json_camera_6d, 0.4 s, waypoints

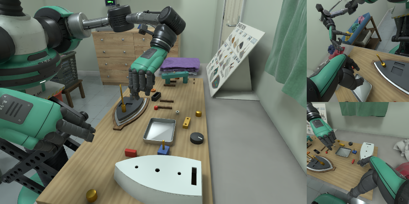R -183 51 361, -1 42 91, 97 23 -10, 96, tips 15 -9 124, 23 102 126, 7 103 125, -10 40 66, -21 39 60. L -33 -25 528, -1 89 46, 70 -32 64, 14, tips 15 -27 124, 15 -67 125, 6 -44 74, -10 -40 66, -21 -39 60. Base. Camera 364, -4 -88 -48
{"right": {"position": [-0.183, 0.051, 0.361], "rotation": [0.247, -0.879, 0.409, 0.969, 0.228, -0.096], "gripper": 0.096, "thumb": [0.015, -0.009, 0.124], "index": [0.023, 0.102, 0.126], "middle": [0.007, 0.103, 0.125], "ring": [-0.010, 0.040, 0.066], "little": [-0.021, 0.039, 0.060]}, "left": {"position": [-0.033, -0.025, 0.528], "rotation": [-0.718, -0.324, 0.616, 0.696, -0.321, 0.643], "gripper": 0.014, "thumb": [0.015, -0.027, 0.124], "index": [0.015, -0.067, 0.125], "middle": [0.006, -0.044, 0.074], "ring": [-0.010, -0.040, 0.066], "little": [-0.021, -0.039, 0.060]}, "base": [0.000, 0.000, 0.000]}

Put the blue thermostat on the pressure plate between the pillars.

{"right": {"position": [-0.183, 0.051, 0.361], "rotation": [0.247, -0.879, 0.409, 0.969, 0.228, -0.096], "gripper": 0.096, "thumb": [0.015, -0.009, 0.124], "index": [0.024, 0.103, 0.126], "middle": [0.006, 0.103, 0.125], "ring": [-0.010, 0.040, 0.066], "little": [-0.021, 0.039, 0.060]}, "left": {"position": [-0.011, 0.015, 0.491], "rotation": [-0.965, -0.097, 0.244, 0.262, -0.416, 0.871], "gripper": 0.013, "thumb": [0.015, -0.027, 0.124], "index": [0.015, -0.066, 0.125], "middle": [0.006, -0.044, 0.075], "ring": [-0.010, -0.040, 0.066], "little": [-0.021, -0.039, 0.060]}, "base": [0.000, 0.000, 0.000]}
